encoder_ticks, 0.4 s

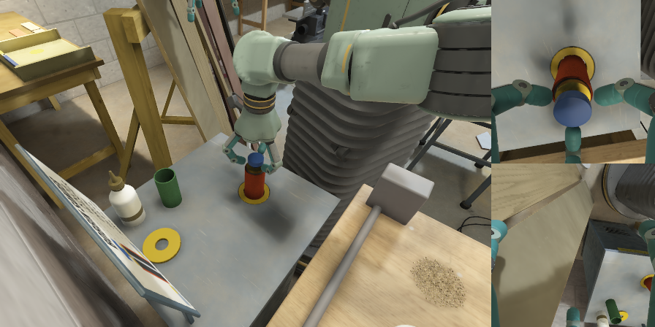R joints -9 134 11 118 -74 83 95, 358 -363 306, 0 0 -100, 0 100 0, 142, tips 0 -82 147, 71 41 147, -71 41 147. L joints 102 25 -110 109 -110 86 -86, 450 88 107, 0 0 -100, -79 -61 0, 47, tips 0 32 132, 27 -16 132, -27 -16 133. Torso joints 263. Base. Camera 677 446 523, -35 -62 -71, -88 48 1
1947,3577,2179,3393,1206,2995,3132,142,0,-82,147,71,41,147,-71,41,147,3206,2338,794,3293,802,3023,1070,47,0,32,132,27,-16,132,-27,-16,133,263,0,0,2048

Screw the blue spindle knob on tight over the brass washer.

1947,3577,2179,3393,1206,2995,3132,142,0,-82,147,71,41,147,-71,41,147,3157,2348,862,3294,737,3106,1761,47,0,31,132,27,-16,132,-27,-15,133,263,0,0,2048
